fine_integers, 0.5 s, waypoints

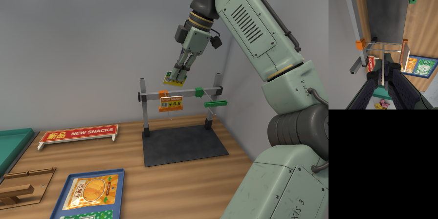R 714 42 1174, 10 34 -94, -94 -29 -20, 2. Base. Head 9 33. Camera 244 13 1348, 83 12 -55, 15 -99 0
71428,4201,117390,-22800,16267,1696,190,0,0,0,1495,5806

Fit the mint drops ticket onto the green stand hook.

72089,-8188,114321,-24238,17352,640,0,-4,15,1,1523,5802
